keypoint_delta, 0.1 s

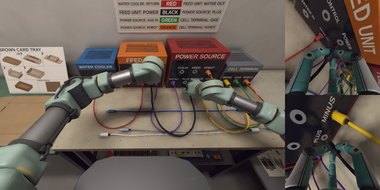R 269 471 532, -3 63 78, -3 78 -63, 15, tips 0 -12 145, 16 9 146, -15 8 145. L 42 389 532, 5 66 75, -1 -75 67, 16, tips 0 13 145, 16 -8 146, -15 -9 146. Base. Head 0 45. Camera 529, 0 71 71, 100 0 0

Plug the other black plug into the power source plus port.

R500499501500513491501489510t500501500i479495489m520498490 L500500501501511490500488510t500499500i479504489m519504491 B500500500
